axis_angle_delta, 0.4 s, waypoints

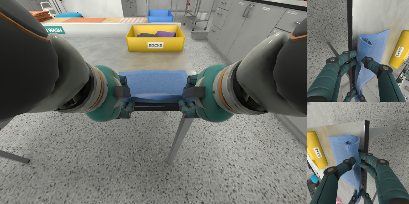R 381 -87 833, 63 9 -77, -78 0 -63, 3, tips 0 -12 146, 12 8 148, -12 8 148. L 381 70 830, 61 -10 -79, 79 0 61, 4, tips 0 13 147, 12 -8 147, -12 -7 148. Base. Head 0 48. Camera 187 0 1037, 67 0 -74, 0 -100 0

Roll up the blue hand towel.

right position: 0.9 -0.1 0.9; rotation: 0.00 1.00 0.00 17.5; gripper: 0.0; thumb: 0.0 1.1 -0.5; index: 0.0 -1.0 -0.4; middle: 0.0 -0.9 -0.4
left position: 0.7 0.0 1.0; rotation: 0.00 1.00 0.00 17.2; gripper: 0.0; thumb: 0.0 -1.1 -0.5; index: 0.0 0.6 -0.3; middle: 0.0 0.8 -0.4
base: 0.0 0.0 0.0
head: -0.1 0.0
